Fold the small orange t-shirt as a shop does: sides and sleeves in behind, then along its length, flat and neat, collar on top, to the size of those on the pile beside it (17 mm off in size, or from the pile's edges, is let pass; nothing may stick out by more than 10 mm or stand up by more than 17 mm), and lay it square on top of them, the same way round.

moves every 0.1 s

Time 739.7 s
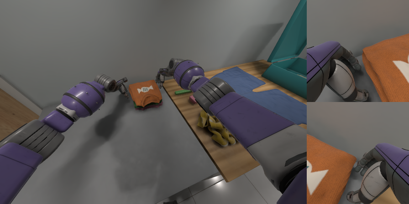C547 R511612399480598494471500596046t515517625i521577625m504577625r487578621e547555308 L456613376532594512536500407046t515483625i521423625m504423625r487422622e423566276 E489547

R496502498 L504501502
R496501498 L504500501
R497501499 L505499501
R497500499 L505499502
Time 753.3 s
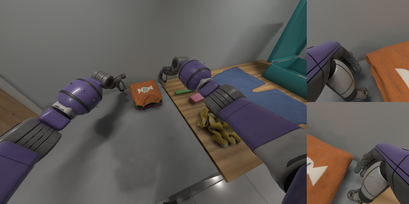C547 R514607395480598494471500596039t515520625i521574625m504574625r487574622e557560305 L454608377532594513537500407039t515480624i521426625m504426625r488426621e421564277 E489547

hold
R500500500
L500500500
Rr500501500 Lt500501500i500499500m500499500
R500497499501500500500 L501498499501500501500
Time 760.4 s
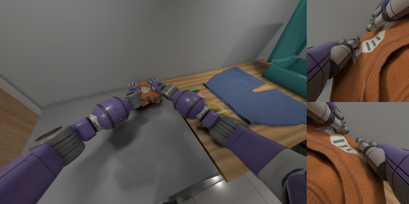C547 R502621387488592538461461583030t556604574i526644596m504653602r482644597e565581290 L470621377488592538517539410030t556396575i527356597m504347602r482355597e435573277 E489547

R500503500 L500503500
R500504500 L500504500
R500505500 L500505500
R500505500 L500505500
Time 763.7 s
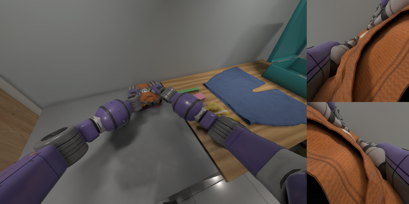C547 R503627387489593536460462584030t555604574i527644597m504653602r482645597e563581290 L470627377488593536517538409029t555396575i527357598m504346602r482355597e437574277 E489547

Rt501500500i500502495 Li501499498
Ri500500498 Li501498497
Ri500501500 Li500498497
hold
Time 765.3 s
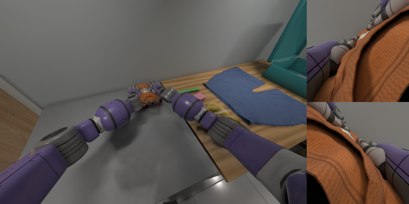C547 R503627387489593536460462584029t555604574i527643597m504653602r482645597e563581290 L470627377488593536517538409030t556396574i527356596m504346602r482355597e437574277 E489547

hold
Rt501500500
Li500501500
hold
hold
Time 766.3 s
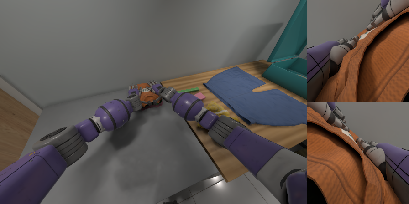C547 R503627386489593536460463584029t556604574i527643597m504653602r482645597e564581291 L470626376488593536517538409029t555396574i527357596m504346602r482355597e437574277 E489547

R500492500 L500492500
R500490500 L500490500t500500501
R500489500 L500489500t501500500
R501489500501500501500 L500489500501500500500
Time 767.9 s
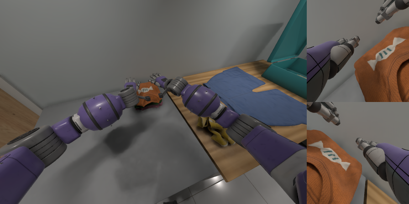C547 R509608380489592536458462583029t556604574i527643597m504653602r482644597e578577288 L470607367488592537514538409029t555396574i527357597m504346602r482355597e423570274 E489547

R512494485 L499494481
R512495484499498499500 L500495480498501500500
R514496482 L499496477498502501500
R516497480499498499500 L499496475498502501500e485499491
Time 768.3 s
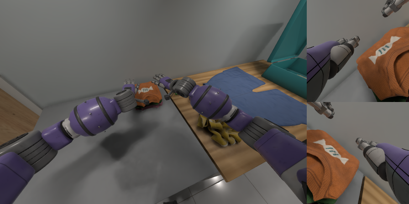C547 R515605372489593535455464582029t556604574i527643597m504653602r482644597e586575284 L469604357489593535511536408029t555396574i527357597m504346602r482355597e418571270 E489547

R516497478499497499500 L499497473499502501500e485499491
R516497479499497499500 L499497474499502501500
R516497479499498499500 L500498473498503500500
R515497480499498499500e522488488 L500497475498503500500
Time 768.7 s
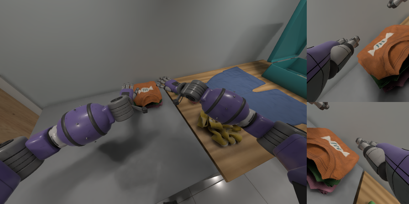C547 R522603362489593534452465580029t556604574i527643597m504653602r482644597e596572278 L469603346489593534508535407029t555396574i527357597m504346602r482355597e412571266 E489547

R513498482499498499500e520487489 L499498478
R511499485499498499500 L499499482499501501500
R508500489 L500499487499501501500
R505500493 L500500492499501500500
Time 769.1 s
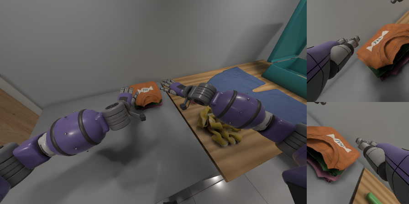C547 R527603356489594533449467579029t556604574i527643597m504653602r482644597e603568274 L469602338489594533505534406029t555396574i527357597m504346602r482355597e408571262 E489547

R502499497 L500500496
hold
hold
hold
Lt503502501i500501502m500501501
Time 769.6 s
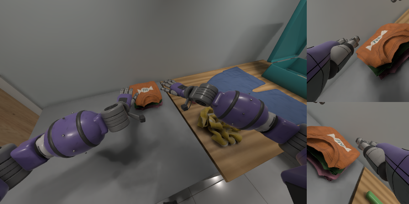C547 R527602355489594533449467580029t556604574i527643597m504653602r482644597e604567274 L469602336490594533505533406029t555396574i527357597m504346602r482355597e408571262 E489547

Lt519519512i498508510m500507507r500502502
Lt521547530i496522520m500517515r502511511
Lt500575544i495532523m500532519r503520517
Lt456589539i497523515m500532515r504526518
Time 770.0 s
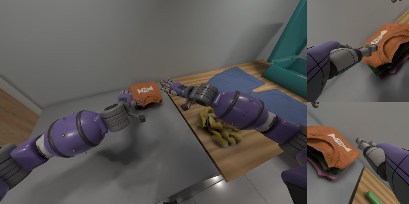C547 R527602355489594533449467580029t556604574i527643597m504653602r482644597e604567274 L469602337490594533505533406053t576439603i523377616m504365617r484366608e408571262 E489547

Lt446570521i498516508m500525509r503521511
Lt457537505i499508503m500516503r502518507
Lt480519497
Lt490508498
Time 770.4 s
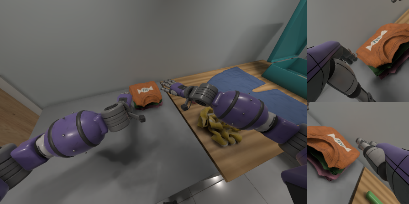C547 R527602355489594533449467580029t556604574i527643597m504653602r482644597e604567274 L469602337490594533505533406096t520507625i521394624m504393625r487391621e408571262 E489547

Lr500502501
hold
L500500501t499500500i500501501r500501500
R499501500 L499500502499500499500r500501500
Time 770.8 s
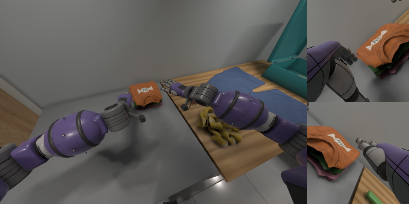C547 R527602355489594533449467580029t556604574i527643597m504653602r482644597e604567274 L469602337490594533505533406096t516512623i521394624m504394625r487393621e408571262 E489547

R498501500 L497500505499499498500t499497501i500503501m500503500r500503500
R496502500 L496500508498498497500
R494503500500501500500 L495500510498498496500t500496501i500505501m500505500r500505500
R492503500 L494500512497498494500t500499500i500502500m500501500r500504500
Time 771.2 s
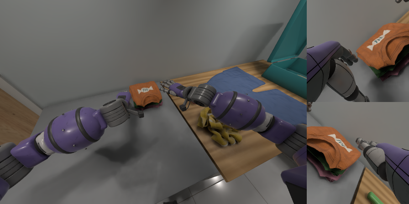C547 R525603355490594533450467580029t556604574i527643597m504653602r482644597e602569274 L468602340493595530508531405096t515509624i521398625m504397625r487397621e408571262 E489547

R491504499501501501500 L492500514497498493500t500494502i500505501m500503501r500507500e497494503
R491504499501502501500 L492500516497498493500t500498500i500502500m500503500r500502500e498493504
R490504499 L491500517497497493500t500495500i500505500m500509500r500505500
R489504500500501501500 L491500517496497493500m500504500r500505500
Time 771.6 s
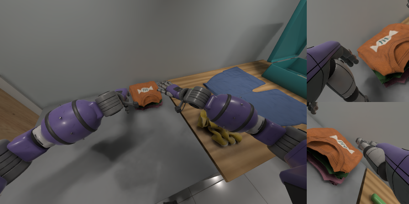C547 R521605355489594534452466581029t556604574i527643597m504653602r482644597e599573275 L464602346502597525515525404086t515504625i521403626m504402625r488402621e407568264 E489547

R490505499500502501500 L491501517496497493500t500493500i500508500m500508500r500505500
R490505499 L492500517496497492500t500496500i500504500r500505500
R489505499500501500500 L492500516497497493500t500492500i500504500m499510500r500505500
R489505499501501501500 L493501515497497494500t500496500i500504500m499505500r500505500
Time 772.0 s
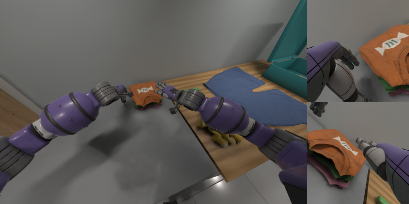C547 R517607354489594534454465582029t556604574i527643597m504653602r482644597e595576275 L462603352511597520521517404074t515498625i521409626m504410625r488409621e408567265 E489547

R491504499501502501500 L493501514498497494500t500492500m500505500r500505500
R491504499 L494501513499497494500t500496500i500504500m500504500r500505500
R490505498500502501500 L495502513499497494500t500497500i500504500m500505500r500505500
R488505498500502501500 L495504513498497494500t500497500i500504500m500504500r500505500
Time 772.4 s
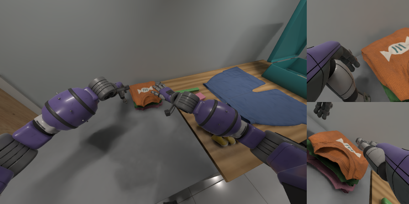C547 R513609354489593535457464583029t556604574i527643597m504653602r482644597e591580275 L459603359520597517527512404060t515491625i521415626m504417625r488416621e410567267 E489547

R488505498501502501500 L494505514498496494500t500497500i500504500m500505500r500505500
R488505498501502501500 L494504514499496494500t500496500i500504500r500504500e504498505
R487506498501502501500 L495505514499497493500t500496500i500505500m500504500r500504500e504498505
R488506498 L495506513499497494500t500496500i500505500r500503500e505499505
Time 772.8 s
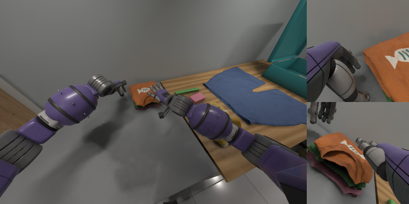C547 R507611353488593536460462583029t556604574i527643597m504653602r482644597e586584275 L457605365528595516532506406051t515487625i521420626m504422625r488421621e412566269 E489547

R488506498500502501500 L495506513499496494500t500496500i500505500m500503500r500504500
R489505498500502501500 L496505512499497495500t500496500i500504500
R490505498501502501500 L497506511499498496500t500496500i500504500m500503500r500503500
R491505499 L498506510500498496500t500499500i500501500m500501500
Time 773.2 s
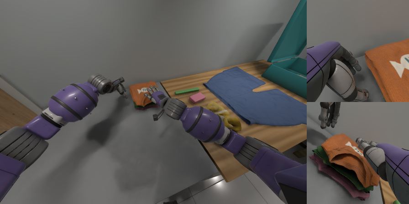C547 R502613352488592537463461584029t556604574i527643597m504653602r482644597e581588274 L455608370534593515537502407042t515482625i521426626m504426625r488425621e415566271 E489547

R493505499 L499506509500498497500t500494499i500504499m500503499r500502500
R494505499500501500500 L499505507499498498500t500499500i500501500m500501500
R496505499 L500504505t500495500i500503500m500501500
R497505499 L501505504t500499500i501500500m500501500r500501500
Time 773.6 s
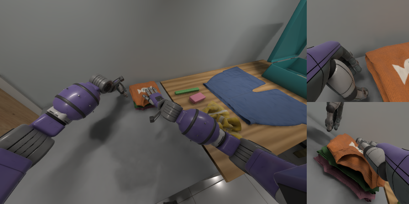C547 R500615352488592537464461585029t556604574i527643597m504653602r482644597e578590273 L455610373537591516539500408036t515479624i520428625m504427625r488427621e417566273 E489547

R498504500 L502505504t500497500i500502500
R498505500 L502505504t499500500i501500500m500501500
R498505499 L502505503t500498500i500501500r500501500
R498505499 L502505503t499500500m500501500
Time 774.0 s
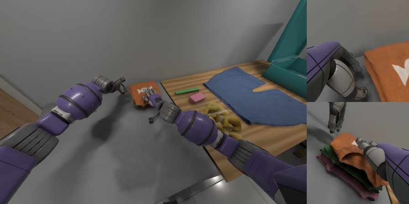C547 R499617352488592537464461585029t556604574i527643597m504653602r482644597e577591273 L456612375537591516539500408033t515477624i521429625m504429625r488428621e420567274 E489547

R499504500 L501504502
R499504500 L501503502
L501503502
R499502500
